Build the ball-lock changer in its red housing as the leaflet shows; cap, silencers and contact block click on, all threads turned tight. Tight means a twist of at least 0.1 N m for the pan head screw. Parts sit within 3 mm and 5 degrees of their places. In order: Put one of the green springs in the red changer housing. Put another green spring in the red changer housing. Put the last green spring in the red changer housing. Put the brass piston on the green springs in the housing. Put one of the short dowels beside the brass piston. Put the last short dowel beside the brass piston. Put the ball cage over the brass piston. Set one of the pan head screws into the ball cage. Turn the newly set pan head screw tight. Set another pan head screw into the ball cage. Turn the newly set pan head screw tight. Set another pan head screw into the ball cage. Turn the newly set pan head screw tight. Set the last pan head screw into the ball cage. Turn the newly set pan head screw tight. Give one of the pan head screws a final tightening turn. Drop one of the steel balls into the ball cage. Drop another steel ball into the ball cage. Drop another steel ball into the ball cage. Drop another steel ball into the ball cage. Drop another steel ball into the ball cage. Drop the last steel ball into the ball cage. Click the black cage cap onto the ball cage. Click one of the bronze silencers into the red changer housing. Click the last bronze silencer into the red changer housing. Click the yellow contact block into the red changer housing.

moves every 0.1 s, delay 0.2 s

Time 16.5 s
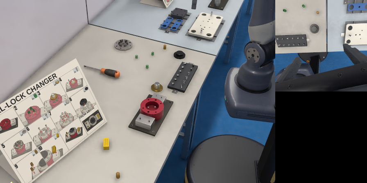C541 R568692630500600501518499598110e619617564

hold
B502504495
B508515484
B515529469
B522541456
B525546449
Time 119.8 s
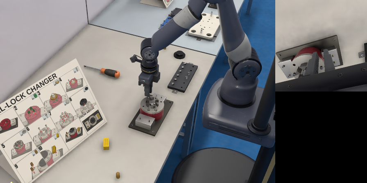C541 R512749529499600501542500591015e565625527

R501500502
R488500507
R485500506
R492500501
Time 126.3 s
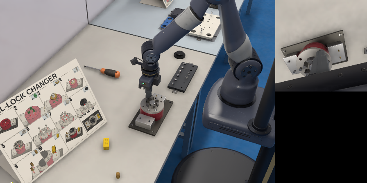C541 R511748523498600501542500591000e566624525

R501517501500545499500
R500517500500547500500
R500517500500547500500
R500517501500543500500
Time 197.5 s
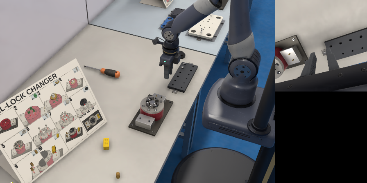C541 R536745558499600500546501589027e582619536

R529509548
R529511548501498499500
R527514546501498499500
R520516535
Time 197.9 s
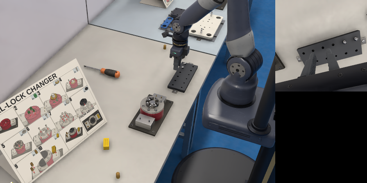C541 R549749579499600500544500590027e584620546

R513516522
R506510511
R502504504
hold
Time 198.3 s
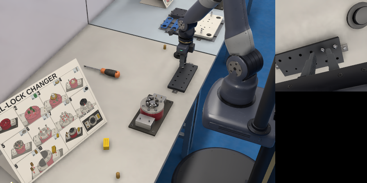C541 R556756592500600500542500591027e583624557

R501500500500500500500
hold
hold
R500510500
R500519500500500500482
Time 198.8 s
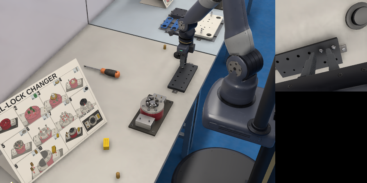C541 R557756592500600501542499591027e582624559

R500514499
R500504499
hold
hold
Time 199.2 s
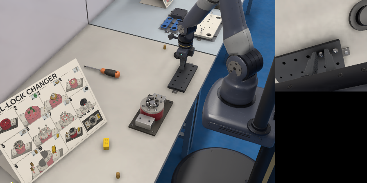C541 R556761592500600501542500591014e579627563

hold
R500490500500500500497
R499479498500500500497
R494473486500500500505
R488474472
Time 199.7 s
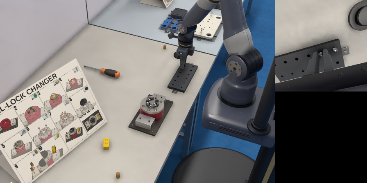C541 R556758592500600501542499591013e580626561

R483480461
R480487455
R479491452
R479493451
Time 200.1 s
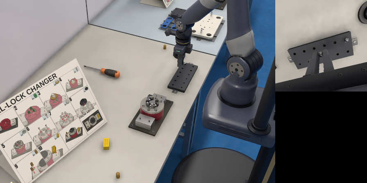C541 R550749579500600501542499591012e584620549

R479493452
R478493452
R478493452
R478493451
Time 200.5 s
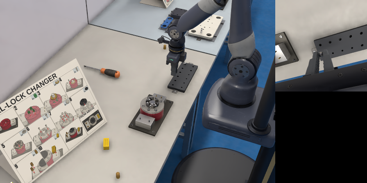C541 R541745558500600501542499591012e585618538

R479494452
R478494452
R477494451
R478496452
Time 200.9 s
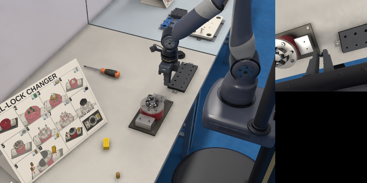C541 R531743537500600501542499591012e584618530

R480503457
R484510466
R491511480
R497508493
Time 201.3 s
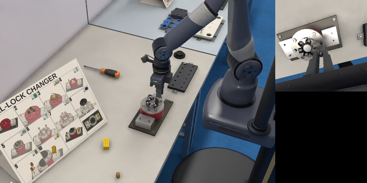C541 R522742517500600501542500591012e578619524

R500504500500500501500
hold
hold
hold
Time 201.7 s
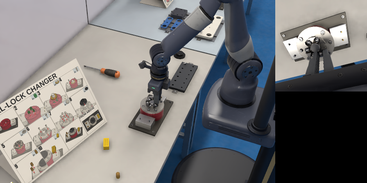C541 R520745514499600500542500591012e573621521

R500500501500500500510
R500500501500500500506
hold
hold
R500498500
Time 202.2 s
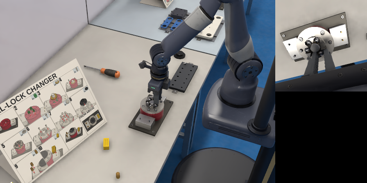C541 R520745514499600500542500591018e573621521

R500494500
R504489509
R512485523
R518488537500500500509
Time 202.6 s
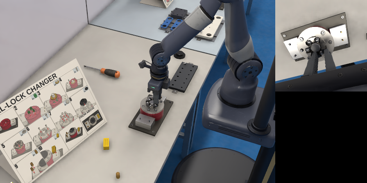C541 R520744514499600500542500591018e574621521

R521497545
R523504548
R524507550
R523507550
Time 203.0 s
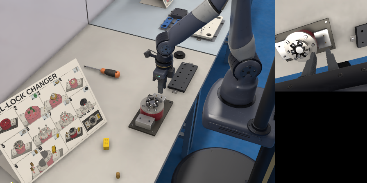C541 R527740528499600500542500591027e583618527

R523508550
R523508549
R523508549
R523508550
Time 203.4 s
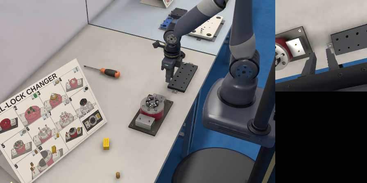C541 R537743549499600500542500591027e586617533

R523508550
R523508550
R523508550
R522509550
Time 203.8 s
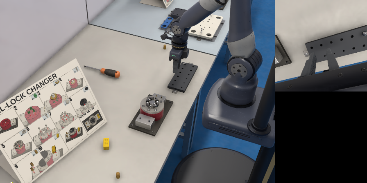C541 R547747571499600500542500591027e586619542

R522512549
R519514541
R513516528
R507513516
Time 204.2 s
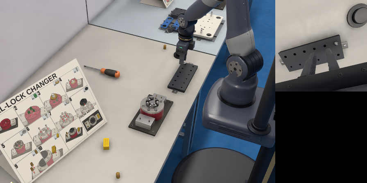C541 R556751592499600500542500591027e585622555

hold
R501501501500500500500
hold
hold
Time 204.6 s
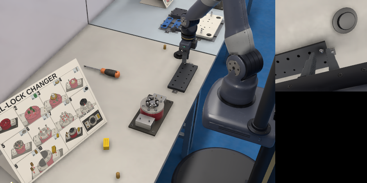C541 R560756600499600501542499591027e584625563

R500510500
R500519500500500500482
R500515500
hold
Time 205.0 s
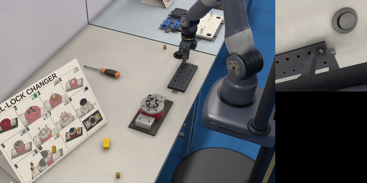C541 R560758600499600501542500591027e583626564

hold
hold
hold
R500490500500500500497
R499479498500500500497
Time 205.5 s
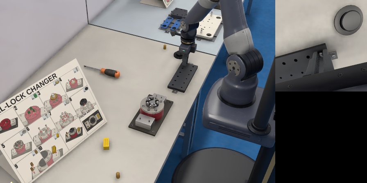C541 R560761600499600501542500591013e581628567

R494474487500500500505
R488475474
R482481464
R479487458
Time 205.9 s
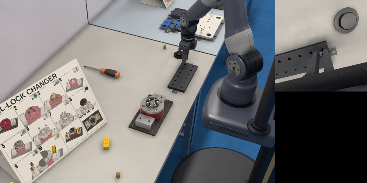C541 R559754598499600501542500591012e584624560

R478492456
R477494455
R477494455
R478494455
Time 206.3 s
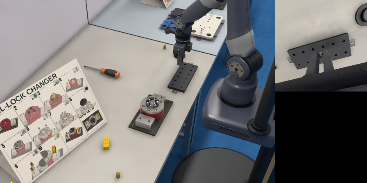C541 R550748581500600501542499591012e585620547

R478494455
R477494455
R476494455
R477494456
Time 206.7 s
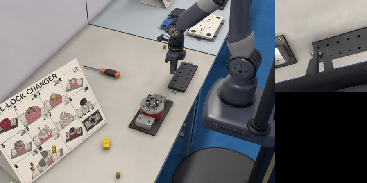C541 R540745561500600501542499591012e584618538

R477494455
R477494455
R476495456
R477497457
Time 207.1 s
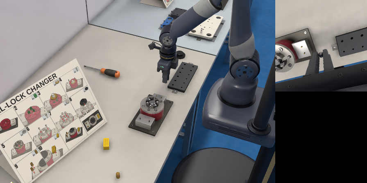C541 R530743541499600501542500591012e582618531

R479504461
R483510467500500500500
R490511482
R497509494
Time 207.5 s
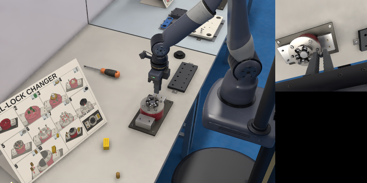C541 R520742523499600500542500591012e576620525

hold
hold
hold
hold
